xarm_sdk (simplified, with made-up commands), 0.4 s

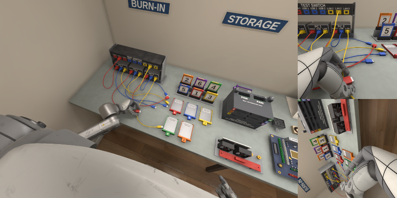R 229 -224 199, 62 71 32, 49 -4 -87, 9, tips 16 33 135, 16 68 135, 7 47 80, -11 44 71. L 475 252 15, 15 -55 -82, -97 -23 -3, 17, tips 15 -27 134, 16 -74 135, 7 -47 79, -10 -43 71. Base. Head 22 55. Camera 117 28 747, 53 22 -82, 38 -93 0
right.set_servo_cartesian([229.2, -223.7, 199.3, -70.1, -21.9, -48.8])
right.set_gripper_position(71)
right.move_thumb(15.6, 32.6, 134.5)
right.move_index(16.4, 68.2, 135.3)
right.move_middle(7.2, 46.7, 80.1)
right.move_ring(-10.7, 43.8, 70.9)
left.set_servo_cartesian([474.6, 252.1, 14.9, -178.1, -34.5, -77.8])
left.set_gripper_position(140)
left.move_thumb(14.7, -27.2, 133.9)
left.move_index(16.3, -73.8, 135.5)
left.move_middle(6.8, -47.1, 78.6)
left.move_ring(-10.4, -43.5, 70.8)
base.move(0.0, 0.0, 0.0)
head.move(22.0, 54.9)

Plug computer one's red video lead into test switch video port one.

right.set_servo_cartesian([229.4, -223.6, 199.3, -70.1, -21.9, -48.8])
right.set_gripper_position(70)
right.move_thumb(15.4, 32.4, 133.9)
right.move_index(16.4, 68.0, 135.3)
right.move_middle(7.1, 46.8, 80.2)
right.move_ring(-10.7, 43.9, 70.6)
left.set_servo_cartesian([472.7, 261.0, 26.0, -179.0, -23.4, -76.0])
left.set_gripper_position(132)
left.move_thumb(14.7, -28.2, 133.9)
left.move_index(16.2, -73.1, 135.4)
left.move_middle(6.6, -47.3, 79.1)
left.move_ring(-10.4, -44.1, 70.4)
base.move(-0.1, 0.0, 0.0)
